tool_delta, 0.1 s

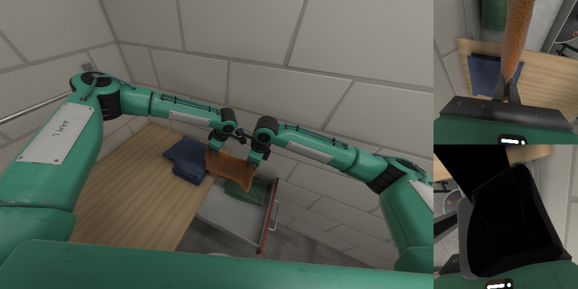R 153 524 370, -4 100 4, 45 -2 89, 8. L -13 527 447, -23 97 11, -44 0 -90, 9. Base. Camera 1553, 0 73 68, 100 0 0

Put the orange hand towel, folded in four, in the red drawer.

R483502504496500501496 L517499502504500500496
